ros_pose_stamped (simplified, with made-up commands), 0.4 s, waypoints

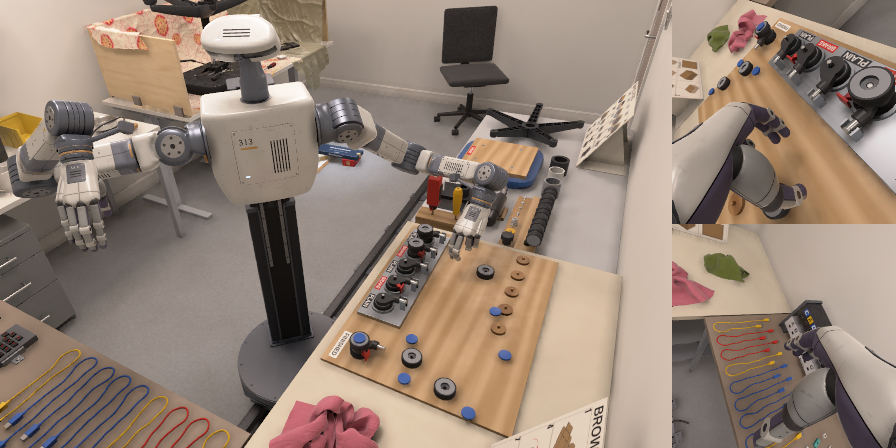R 379 -365 417, 0 0 -100, 100 0 0, 96, tips 15 -12 123, 21 106 124, 4 106 125, -13 107 122, -28 104 102. L 298 502 83, 0 0 -100, -59 80 0, 60, tips 15 -9 124, 23 -84 125, 6 -84 125, -10 -40 66, -21 -39 59. Base. Camera 1268 -71 959, -80 17 -58, 25 97 -5
right_pose: {position: {x: 0.3791, y: -0.3649, z: 0.4167}, orientation: {x: -0.707, y: -0.707, z: 0.000, w: 0.000}}
right_gripper: {position: 0.0960}
right_thumb: {thumb_x: 0.0149, thumb_y: -0.0120, thumb_z: 0.1231}
right_index: {index_x: 0.0211, index_y: 0.1056, index_z: 0.1242}
right_middle: {middle_x: 0.0039, middle_y: 0.1063, middle_z: 0.1253}
right_ring: {ring_x: -0.0125, ring_y: 0.1067, ring_z: 0.1216}
right_little: {little_x: -0.0281, little_y: 0.1044, little_z: 0.1022}
left_pose: {position: {x: 0.2979, y: 0.5025, z: 0.0826}, orientation: {x: 0.313, y: -0.950, z: 0.000, w: 0.001}}
left_gripper: {position: 0.0598}
left_thumb: {thumb_x: 0.0147, thumb_y: -0.0094, thumb_z: 0.1239}
left_index: {index_x: 0.0235, index_y: -0.0842, index_z: 0.1252}
left_middle: {middle_x: 0.0061, middle_y: -0.0840, middle_z: 0.1250}
left_ring: {ring_x: -0.0101, ring_y: -0.0402, ring_z: 0.0657}
left_little: {little_x: -0.0215, little_y: -0.0387, little_z: 0.0593}
base: {forward: 0.0000, left: 0.0000, turn_left: 0.000}

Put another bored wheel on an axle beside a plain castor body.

right_pose: {position: {x: 0.3795, y: -0.3645, z: 0.4164}, orientation: {x: -0.707, y: -0.707, z: 0.000, w: 0.000}}
left_pose: {position: {x: 0.3470, y: 0.5623, z: 0.0683}, orientation: {x: 0.313, y: -0.950, z: -0.002, w: -0.001}}
left_gripper: {position: 0.0595}
left_thumb: {thumb_x: 0.0148, thumb_y: -0.0095, thumb_z: 0.1240}
left_index: {index_x: 0.0235, index_y: -0.0840, index_z: 0.1252}
left_middle: {middle_x: 0.0061, middle_y: -0.0839, middle_z: 0.1251}
left_ring: {ring_x: -0.0102, ring_y: -0.0402, ring_z: 0.0657}
left_little: {little_x: -0.0212, little_y: -0.0386, little_z: 0.0593}
base: {forward: 0.0001, left: 0.0000, turn_left: 0.000}
